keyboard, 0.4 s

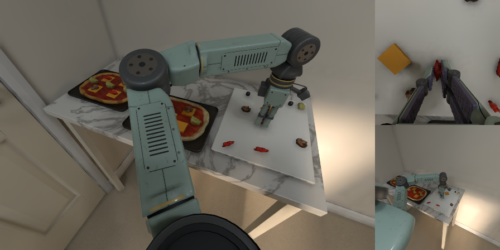R 261 410 407, 0 100 0, -34 0 -94, 13. Base. Head 13 47. Camera 438, 0 73 68, 100 0 0

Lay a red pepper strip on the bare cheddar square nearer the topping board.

> a40 r41 s3 x2
